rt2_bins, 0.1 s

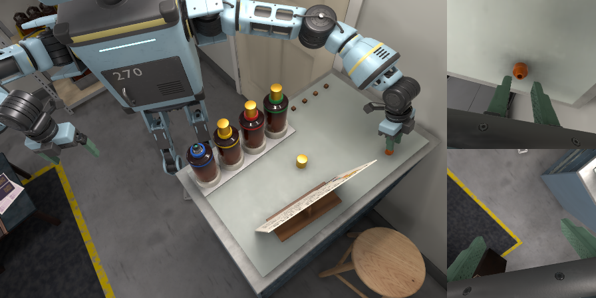R 379 -197 286, 0 0 -100, 0 100 0, 110. L 407 776 62, 24 16 -96, -54 84 0, 30. Base. Camera 832 263 910, -53 -5 -85, 13 98 -14

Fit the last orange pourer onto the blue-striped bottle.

0 128 128 128 128 128 128 0 128 128 128 128 128 128 187 128 128 128
